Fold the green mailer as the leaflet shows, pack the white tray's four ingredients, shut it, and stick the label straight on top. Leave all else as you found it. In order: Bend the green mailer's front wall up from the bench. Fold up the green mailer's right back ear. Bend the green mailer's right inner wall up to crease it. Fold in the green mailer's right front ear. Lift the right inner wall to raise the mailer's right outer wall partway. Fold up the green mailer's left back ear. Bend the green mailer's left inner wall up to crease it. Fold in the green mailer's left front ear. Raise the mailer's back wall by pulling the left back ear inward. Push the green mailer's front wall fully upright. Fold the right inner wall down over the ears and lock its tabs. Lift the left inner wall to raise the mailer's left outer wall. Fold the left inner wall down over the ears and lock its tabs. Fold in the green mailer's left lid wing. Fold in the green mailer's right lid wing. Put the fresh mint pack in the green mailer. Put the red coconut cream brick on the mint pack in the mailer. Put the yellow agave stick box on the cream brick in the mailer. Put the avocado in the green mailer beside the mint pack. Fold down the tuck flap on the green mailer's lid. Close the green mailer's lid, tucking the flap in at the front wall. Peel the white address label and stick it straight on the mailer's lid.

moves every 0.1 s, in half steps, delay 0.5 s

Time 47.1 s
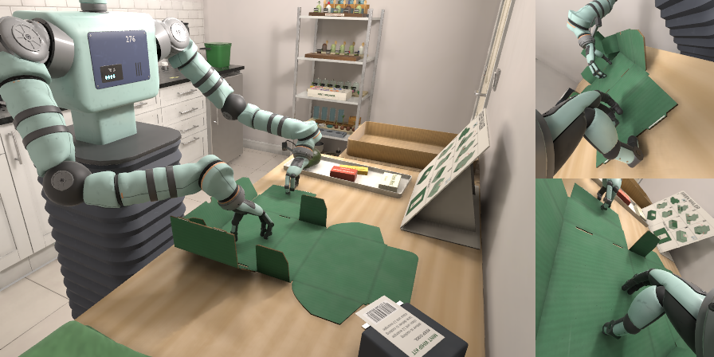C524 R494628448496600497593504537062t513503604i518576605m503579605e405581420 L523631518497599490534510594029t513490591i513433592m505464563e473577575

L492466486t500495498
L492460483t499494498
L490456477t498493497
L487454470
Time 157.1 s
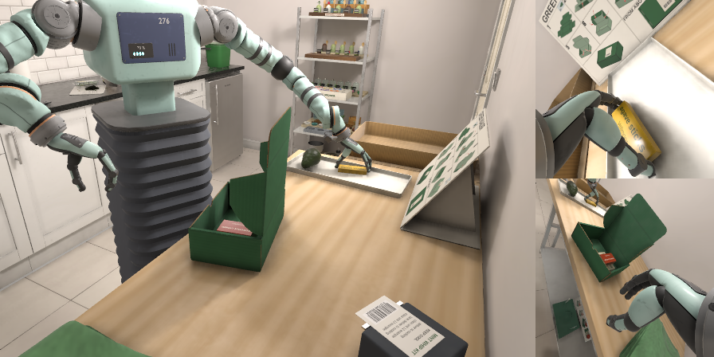C524 R419581417506600500600494507040t513513604i518565605m504566605e329539446 L581627562500600500402500522081t513518599i518406602m504407604e515548616

L498492501m500506502
L498486501
L498474501
L498458501e510470513
L498460501e510470513
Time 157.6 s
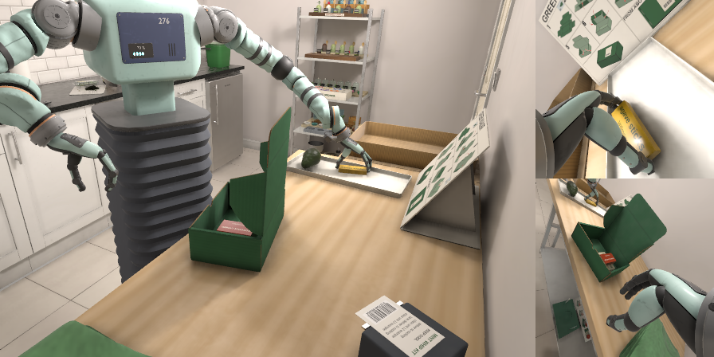C524 R419580417506600500600494507040t513513604i518565605m504566605e329539446 L580627562500600500402500522081t513515601i518407602m504407603e515548616

L498478501e505486506
Le501496502
hold
hold
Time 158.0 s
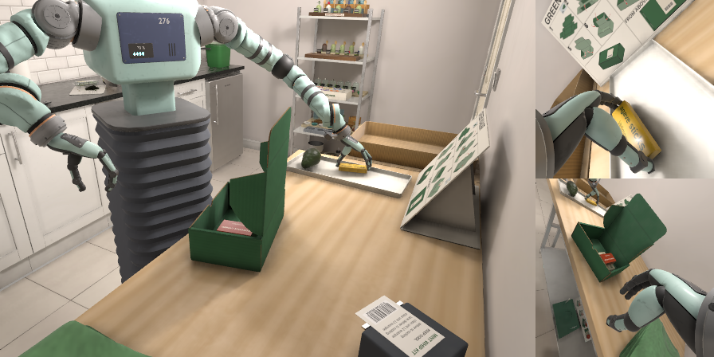C524 R419581417506600500600494507040t513513604i518565605m504566605e329539446 L580623562500600500402500521081t513514601i518407602m504407604e516544618

L497452500
L490410497
L465416484t498492502
L437440468
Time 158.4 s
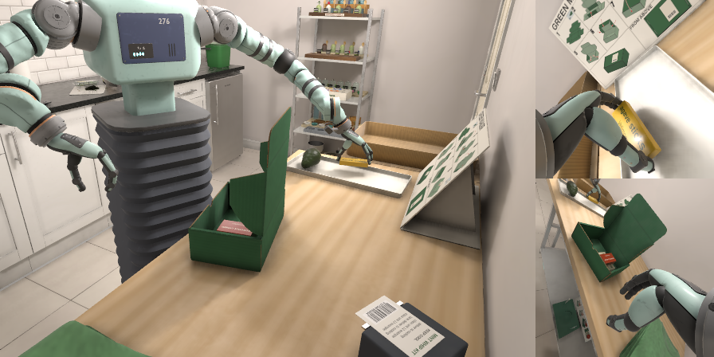C524 R419580417506600500600494507040t513513604i518565605m504566605e329539446 L581619562500600500402500521081t513514601i518407602m504407604e516542619

L419466457500502500500
L411484450
L408492450
L410494448500502500500e495534486
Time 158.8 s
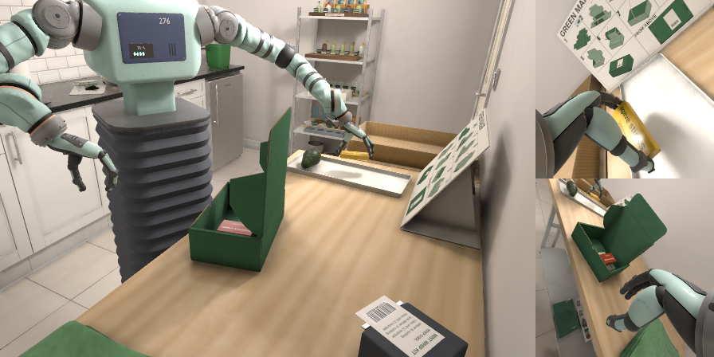C524 R419580417506600500600494507040t513513604i518565605m504566605e329539446 L579608561500600500402500521081t513514601i518407602m504407604e518534623

L409494447498504501500
L407494448500504503500
L410494448
L413494446500502500500
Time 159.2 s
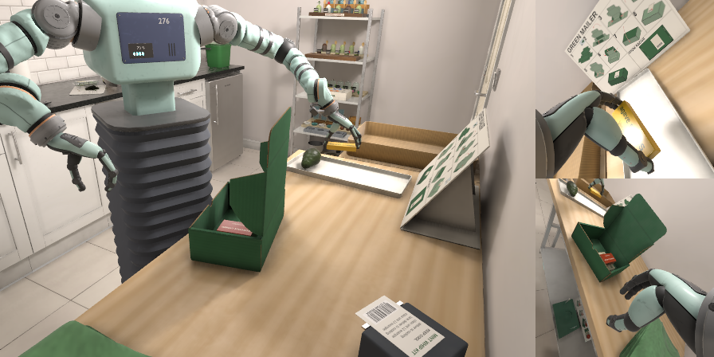C524 R419580417506600500600494507040t513513604i518565605m504566605e329539446 L562602551501600500403501522081t512514601i518407602m504407604e516537624

L417494438
L420494433500504500500e480572432
L420494433e475568425
L418494437e463570422
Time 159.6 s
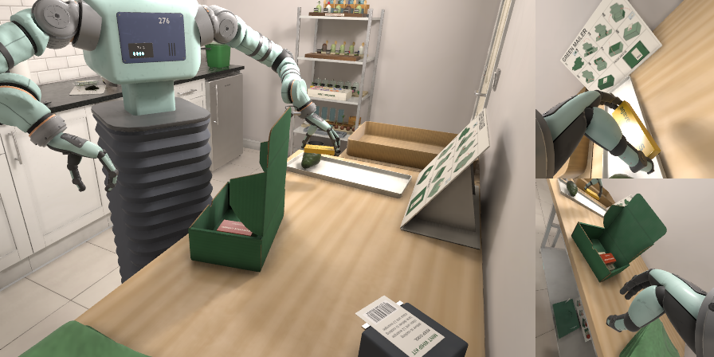C524 R419581417506600500600494507040t513513604i518565605m504566605e329539446 L541601539500600500403500524081t512514601i518407602m504407604e513548618

L415494442500502503500
L409496451
L404494460500502500500
L403494466500504500500e423544446
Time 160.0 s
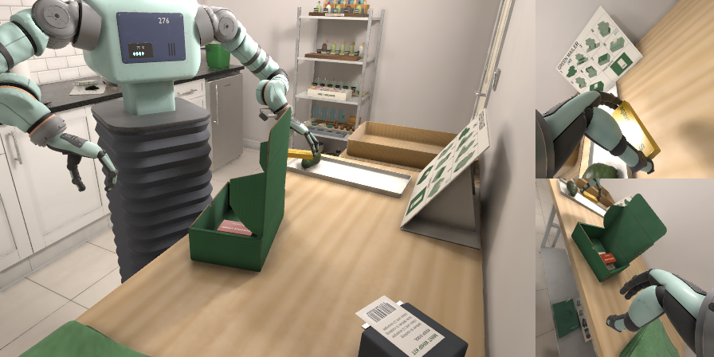C524 R419581417506600500600494507040t513513604i518565605m504566605e329539446 L523601525501600500403501526081t512514601i518407602m504407604e508564604

L408496465500504500500e430532448
L414496457500504500500e435524444
L429496441498506501500e449514431
L443496423498510501500e469504420
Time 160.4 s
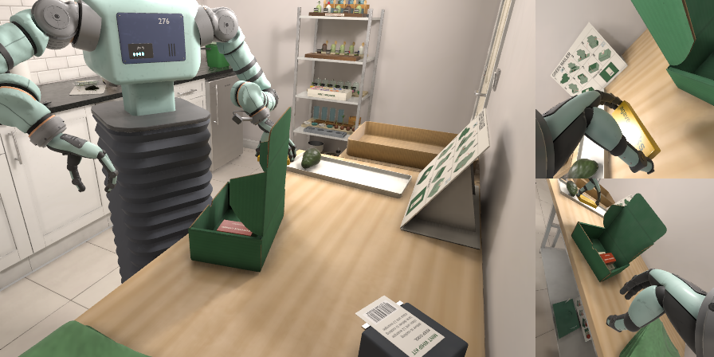C524 R419581417506600500600494507040t513513604i518565605m504566605e329539446 L504600513500600500404500527081t512514601i518407602m504407604e493579588

L462498411498510501500e489494413
L480498405498508501500e505484408
L497498401t500492502i499509503m500506501e515474408
L510500401498498501500e519466407
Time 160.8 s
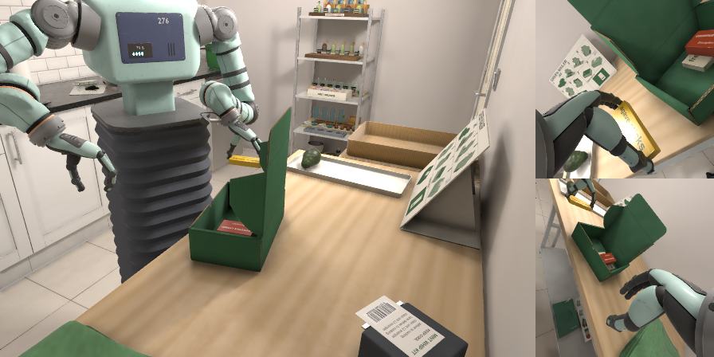C524 R419580417506600500600494507040t513513604i518565605m504566605e329539446 L484599503500600500405500530081t512514601i518407602m504407604e479584575

L521500403498492501500e522458410
L530502404498490501500e522450410
L533502402498488501500e520442411
L532506404496488501500e514436413
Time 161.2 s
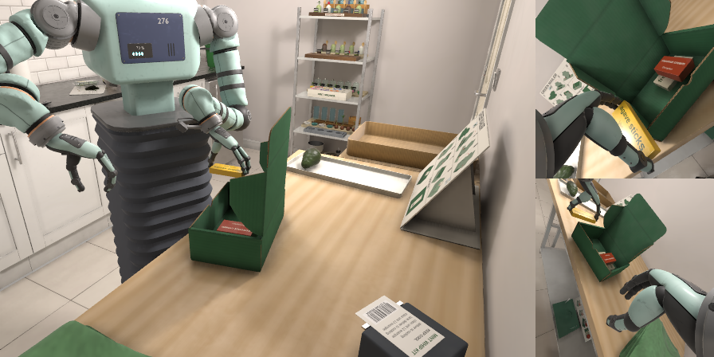C524 R419581417506600500600494507040t513513604i518565605m504566605e329539446 L476600483500600500407500536081t512514601i518407602m504407604e478581555

L530516414496490501500e510434421
L526526429498492501500e511430429
L520538460498494501500e509450453
L511544489e509472478
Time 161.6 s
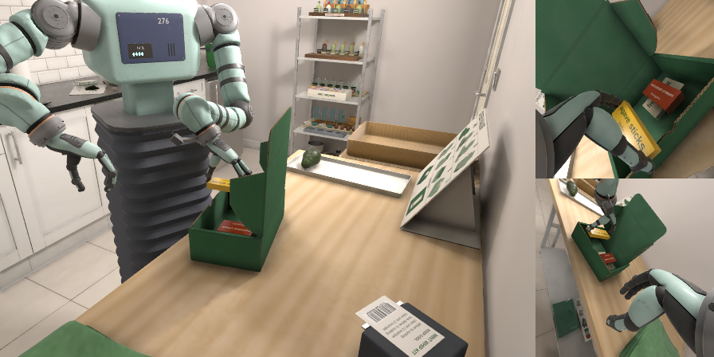C524 R419580417506600500600494507040t513513604i518565605m504566605e329539446 L480601460500600502405500531081t513514601i518407602m503407604e481570534

L507538502e505488491
L504524505e499494496
L502510503
L502502503
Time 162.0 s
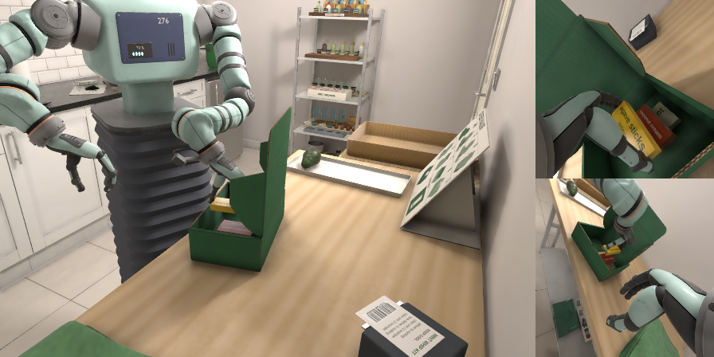C524 R419581417506600500600494507040t513513604i518565605m504566605e329539446 L485606443500600502403500524081t513514601i518407602m503407604e482557520

hold
hold
hold
hold
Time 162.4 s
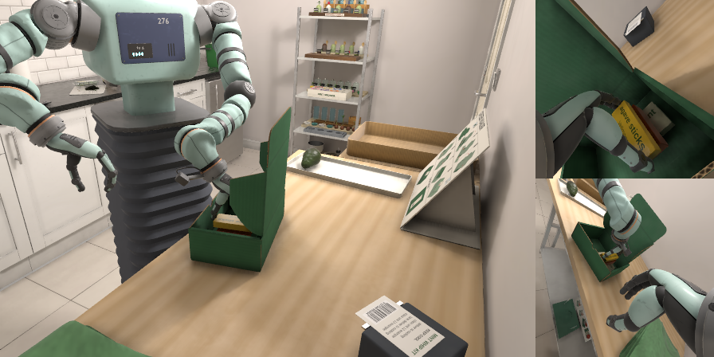C524 R419580417506600500600494507040t513513604i518565605m504566605e329539446 L486614442500600501403500523081t513514601i518407602m503407604e483556519

L501496504
L502496506
hold
Lt498493501i500509503
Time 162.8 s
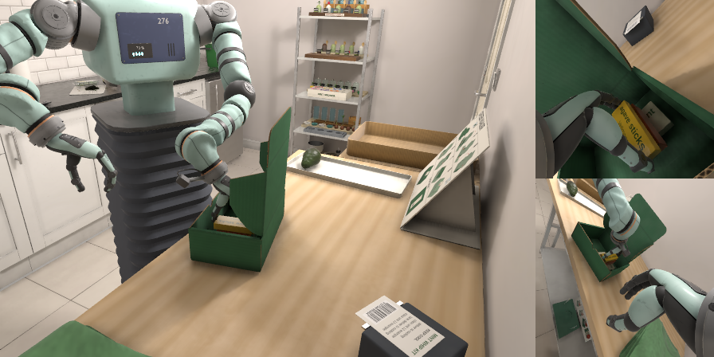C524 R419581417506600500600494507040t513513604i518565605m504566605e329539446 L486614442500600501403500523081t513514601i518407602m503407604e483556519

L500496503
hold
Lt499497501i500505502m500503501
L501498504t500501500i500501500m500501500
Li500499499m500499499
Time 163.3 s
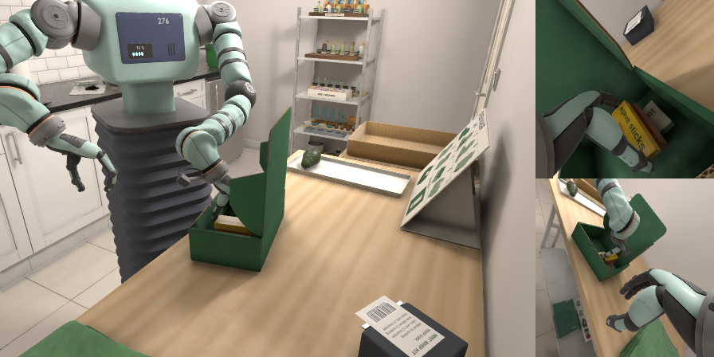C524 R419581417506600500600494507040t513513604i518565605m504566605e329539446 L486614442500600501403500523081t513514601i518407602m503407604e483556519

L500496503t500501499i500498499m500498499
L500484503t500502499i500498499m500498499
L501466502t498502498i500498498m500497498
L502466503t501506497i500495497m500494496
L501482504t500505497i500496497
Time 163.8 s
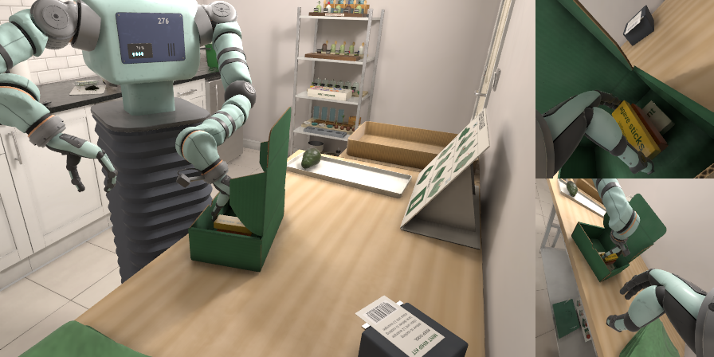C524 R419581417506600500600494507040t513513604i518565605m504566605e329539446 L486615442500600501403500523081t513516601i518406601m503406604e483556519

hold
Lt500501499
hold
L492480509t500495503i500504503m500506503
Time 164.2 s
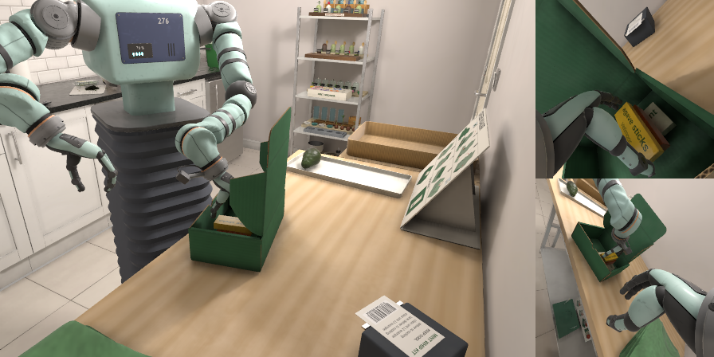C524 R419581417506600500600494507040t513513604i518565605m504566605e329539446 L486610442500600501403500523081t512518599i518403600m503403602e484556520

L476446518t500495503i500509506
L470438543499502498500i500504503m500505504
L472458575499508498500i500505503m500504503e510552558
L476478597500512500500t500498500m500504502e510562578
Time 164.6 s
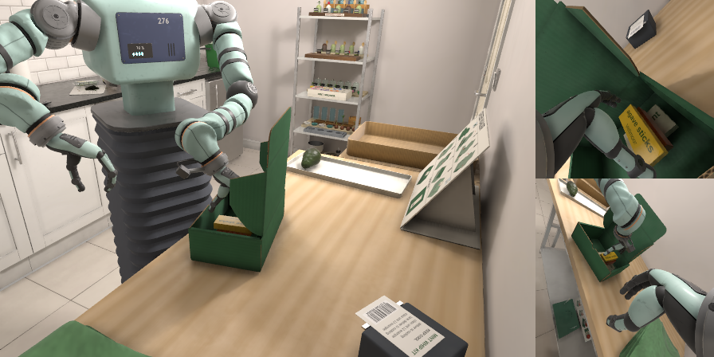C524 R419581417506600500600494507040t513513604i518565605m504566605e329539446 L486609442500600501403500523081t513522597i518400597m503399599e484556520

L481488606503514500500t500498500e500562586
L483492606503512500500t500497502e491556587
L482494605502512499500e487550588
L486494604502510499500t500499500i500503501m500501500e486544589
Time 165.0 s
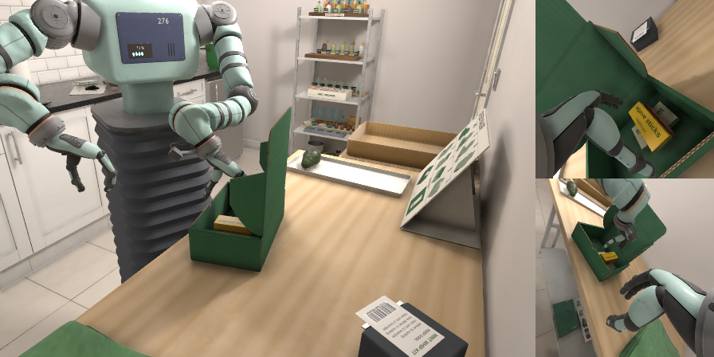C524 R419581417506600501600494507040t513513604i518565605m504566605e329539446 L481599451500600499403500526081t513517600i518406602m503405603e485564527

L496496606503502500500t500494501i500505502m500503501e480540591
L509498607503494500500t500499500i499500500m500500501e469534594
L522500604502490499500t500500501i500498499m500499500e464528598
L535500584502490499500e478516583
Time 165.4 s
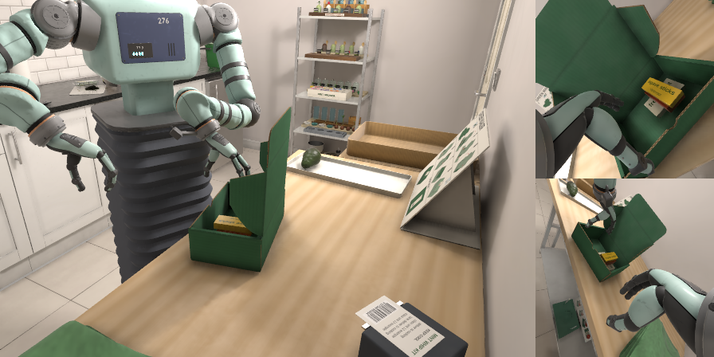C524 R419580417506600500600494507040t513513604i518565605m504566605e329539446 L477597473500600499406500535081t512515601i518408603m503408604e485576547

L546502553503496500500e501504554
L562504525503502500500e535492536
L579506515502506499500e573476532
L593504519500508500500e597460541
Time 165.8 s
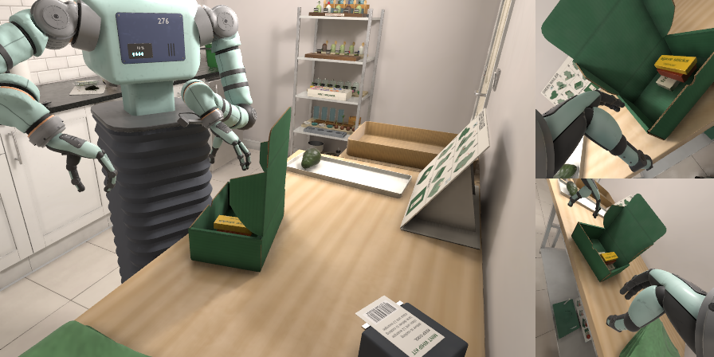C524 R419580417506600500600494507040t513513604i518565605m504566605e329539446 L478597496500600499406500533081t512512602i517410603m503409604e480583568

L602502530500508500500e603446555
L600502542499506498500e596436565
L596502552499506498500e581428576
L590502562500506500500e565422584
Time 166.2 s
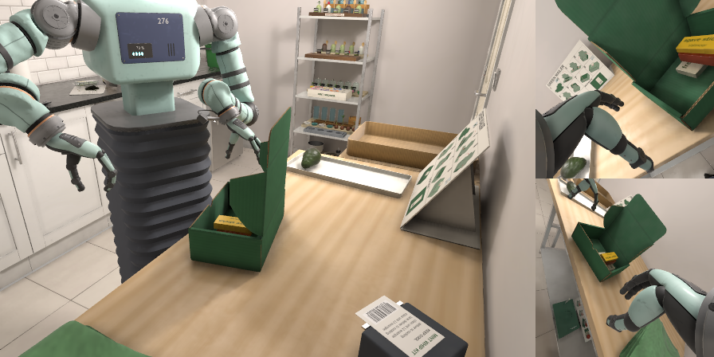C524 R419581417506600500600494507040t513513604i518565605m504566605e329539446 L492598503500600500406500534081t512513602i518408603m503408604e488582578

L584500567500506500500e549418586
L576500575500506500500
L566502586500506500500
L555502594500506500500
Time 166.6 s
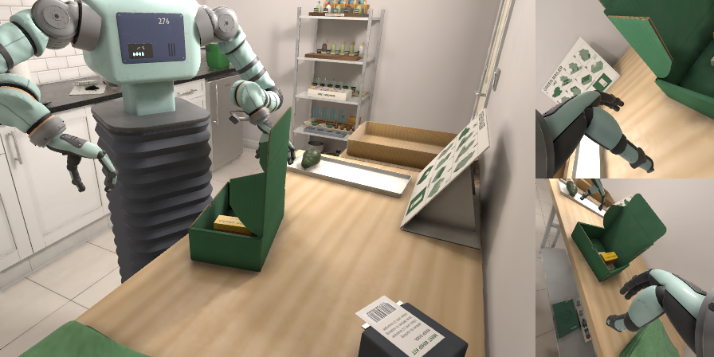C524 R419581417506600500600494507040t513513604i518565605m504566605e329539446 L514599511500600500408500539081t512513602i518408603m503408604e509568593

L546502599500506500500
L535502602500506500500
L525502605500506500500e488392560
L511502603500506500500e482396552
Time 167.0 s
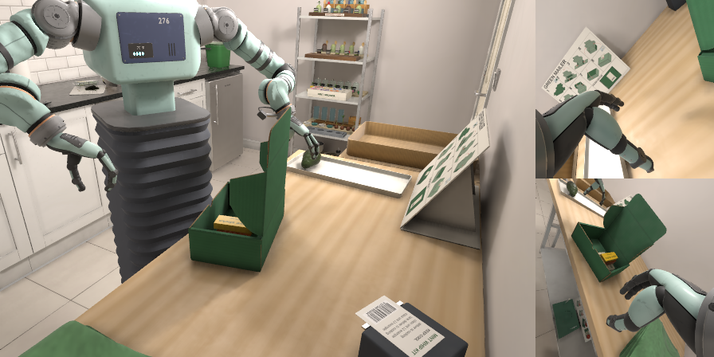C524 R419581417506600500600494507040t513513604i518565605m504566605e329539446 L531600527500600500410500543081t512513602i518408603m503408604e517549612

L496504596498508501500e475412542
L496506589500510500500e472430536
Re500500500 L504506580500510500500e474448528
L512514564500506500500e479474519
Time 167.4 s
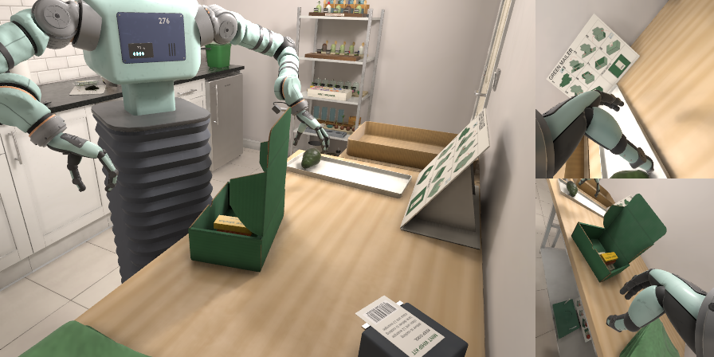C524 R419580418506600500600494507040t513513604i518565605m504566605e329539446 L540601550500600500412500548081t512513602i518408603m503408604e515526629

L518526547500504500500e487500513
L518524527e492514509
L509510511
hold
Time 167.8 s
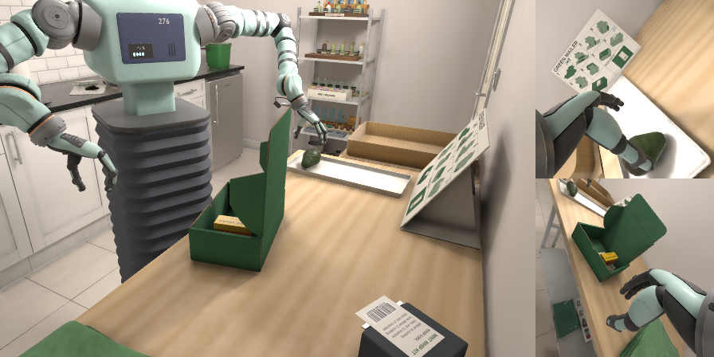C524 R419580418506600500600494507040t513513604i518565605m504566605e329539446 L540602569500600500416500554081t512513602i518408603m503408604e510510637

hold
hold
hold
hold
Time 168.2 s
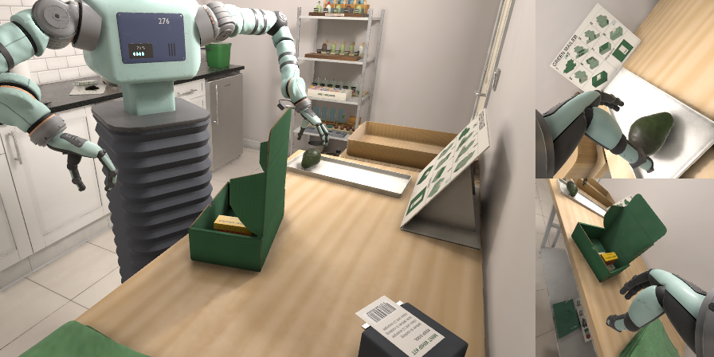C524 R419580418506600500600494507040t513513604i518565605m504566605e329539446 L544607576500600499417500556081t512513602i518408603m503408604e507511639

L498498497
hold
hold
hold
L498516497t500495502i500504502m500505501
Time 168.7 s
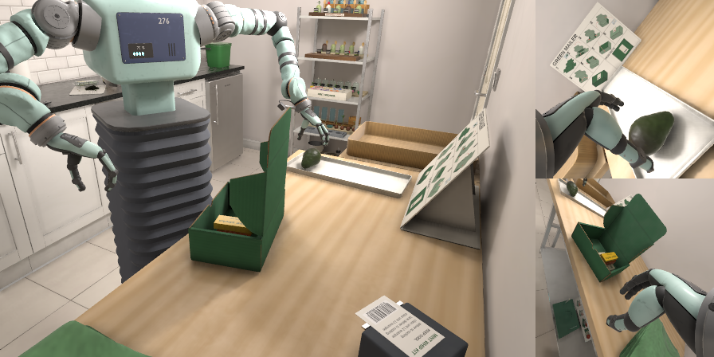C524 R419580418506600500600494507040t513513604i518565605m504566605e329539446 L543607576500600500417500556081t512513602i518408603m503408604e507511639

L495536494
L496546495t500495502i500504502m500504501
L500548500i500503501m500504501
L498546501t500497501i500503501m500506501
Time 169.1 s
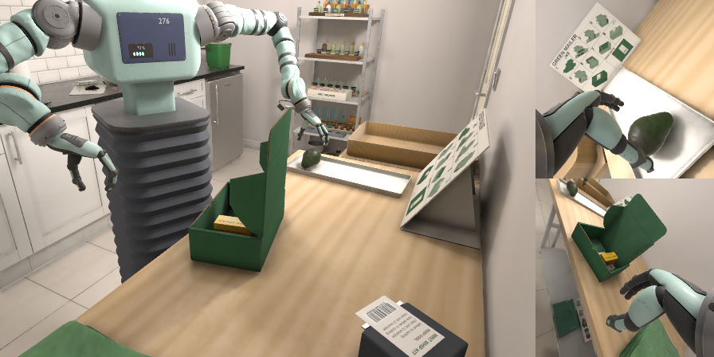C524 R419580418506600500600494507040t513513604i518565605m504566605e329539446 L543607575500600500417500556081t512513602i518408603m503408604e508511639

L497540500t500495500i500506500m500505500
L499522498t500495500m500504500
Lt500496500i500505500m500504500
L498496501t500496500i500505500m500505500
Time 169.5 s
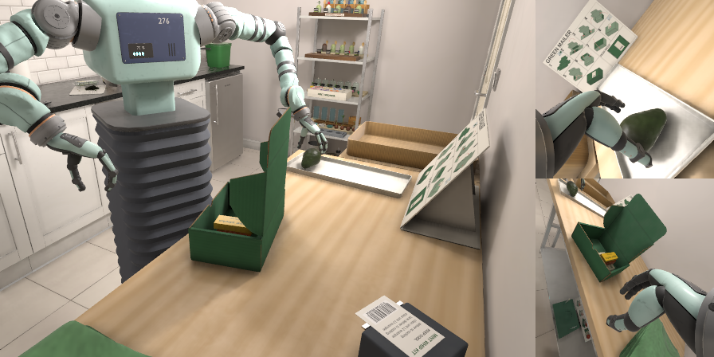C524 R419580418506600500600494507040t513513604i518565605m504566605e329539446 L543617574500600500417500556081t513508604i518413605m504413605e506522639

L498496501t500496500i500506500m500505500
Lt500496500i500505500m500499500
Lt500496500i500505500m500498500
Lt500496500i500506500
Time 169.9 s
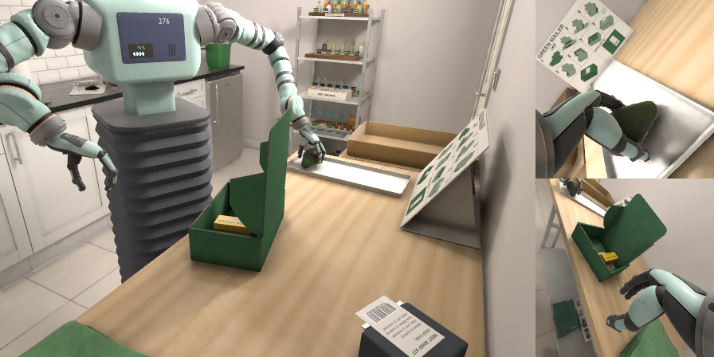C524 R419580418506600500600494507040t513513604i518565605m504566605e329539446 L543623574500600500417500556070t513502605i518419605m504419605e505528638

Lt500496500i500501500
Li500502500m500501500
L500496500t500490500i500506500m500504500
L500488500t500485500i500511500m500506500
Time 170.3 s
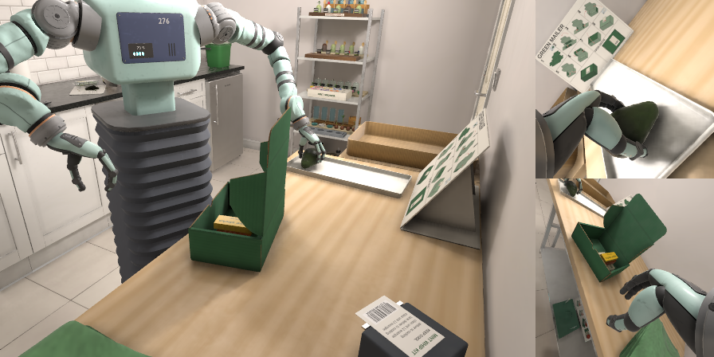C524 R419580418506600500600494507040t513513604i518565605m504566605e329539446 L543623574500600500417500556062t513498605i518425605m504420605e505528638

L498480501t501484500i500512500
L498466501t501483499i499513499m500506499
L498454501i499513499
L500466500e512468496
L499486498e509484495
